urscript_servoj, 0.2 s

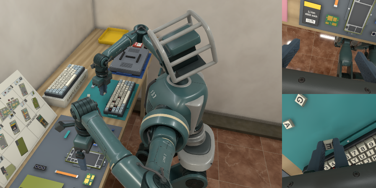R joints 110 41 -110 108 -78 79 -94, 433 -161 51, 0 0 -100, -37 -93 0, 18. L joints 10 111 18 125 -57 99 -141, 289 344 205, 0 0 -100, 0 -100 0, 110. Torso joints 263. Base. Camera 35 795 887, 14 -76 -64, -97 -22 4
servoj([1.9195, 0.7108, -1.9238, 1.8924, -1.3598, 1.3756, -1.6475]) # right
rq_move(214) # right
servoj([0.1687, 1.9383, 0.3109, 2.1738, -0.9898, 1.7325, -2.4623]) # left
rq_move(0) # left
set_torso([0.263])
set_base([0.000, 0.000, 0.0000])

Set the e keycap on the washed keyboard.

servoj([1.9459, 0.7047, -1.9367, 1.9387, -1.3447, 1.3671, -1.0901]) # right
rq_move(223) # right
